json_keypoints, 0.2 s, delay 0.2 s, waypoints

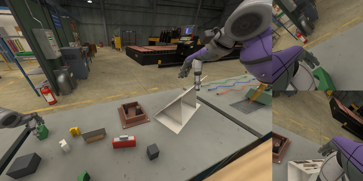R 491 -252 358, 0 0 -100, 100 0 0, 96, tips 15 -12 123, 21 106 124, 4 106 125, -13 107 122. L 542 517 65, 0 0 -100, -87 -49 0, 77, tips 15 -1 124, 24 -92 126, 6 -93 125, -10 -40 66. Base. Head -5 31. Camera 164 -7 519, 86 -7 -51, -8 -100 0
{"right": {"points": [490.8, -252.0, 478.3, 432.8, -252.2, 358.3, 548.8, -252.0, 358.4], "thumb": [14.9, -12.0, 123.1], "index": [21.1, 105.6, 124.2], "middle": [3.9, 106.3, 125.3], "ring": [-12.6, 106.7, 121.6]}, "left": {"points": [541.7, 517.7, 185.3, 499.5, 494.0, 65.3, 584.1, 540.9, 65.2], "thumb": [15.3, -0.9, 124.2], "index": [23.8, -92.4, 125.6], "middle": [5.8, -92.9, 125.3], "ring": [-9.9, -40.2, 66.2]}, "base": [0.0, 0.0, 0.000], "head": [-0.083, 0.539]}

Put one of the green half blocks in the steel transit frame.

{"right": {"points": [490.6, -252.1, 478.4, 432.6, -252.1, 358.4, 548.6, -252.1, 358.5]}, "left": {"points": [541.8, 517.6, 182.1, 501.1, 495.4, 62.1, 582.7, 539.9, 62.2], "thumb": [15.3, -4.9, 124.3], "index": [23.8, -90.4, 125.6], "middle": [5.8, -89.9, 125.3], "ring": [-9.9, -40.2, 66.1]}, "base": [-0.5, -0.1, 0.000]}
